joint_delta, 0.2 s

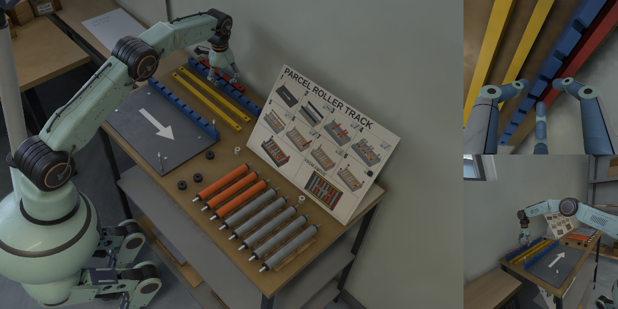R joints -24 48 46 -5 70 8, 616 274 46, 9 4 -100, 96 28 9, 44, tips 0 -30 147, 26 15 146, -26 15 146. Torso joints 138. Base. Camera 83 -930 1108, 28 60 -75, 90 -43 0

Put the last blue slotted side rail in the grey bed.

R502507512500481500499t500500500i500501500m500500500 B500500500
